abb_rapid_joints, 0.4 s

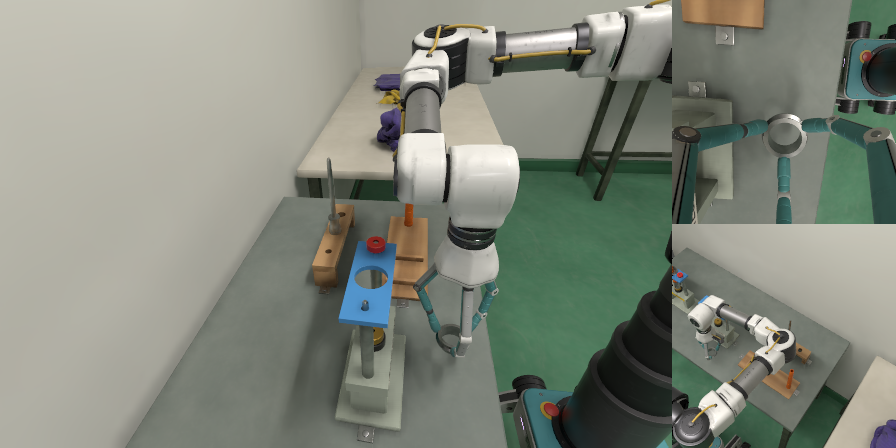R joints 91 14 -101 102 -94 79 117, 393 87 62, 0 0 -100, -88 48 0, 44, tips 0 -27 199, 25 15 199, -25 14 199. Torso joints 334. Base. Camera 489 481 560, 17 -80 -57, -98 -16 -7
MoveAbsJ [90.9,13.6,-101.0,101.8,-94.4,79.2,117.2], vmax, fine, tool0;
g_MoveTo 43.7;
Set_thumb [0.0,-27.3,199.2];
Set_index [24.9,14.7,199.0];
Set_middle [-24.8,14.2,199.3];
Set_torso [333.9];
Set_base [0.0,0.0,0.0];

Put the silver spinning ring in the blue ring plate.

MoveAbsJ [99.3,14.5,-93.3,102.5,-84.3,87.1,107.3], vmax, fine, tool0;
g_MoveTo 28.9;
Set_thumb [0.0,-16.5,196.7];
Set_index [12.2,7.1,195.5];
Set_middle [-12.1,5.8,195.7];
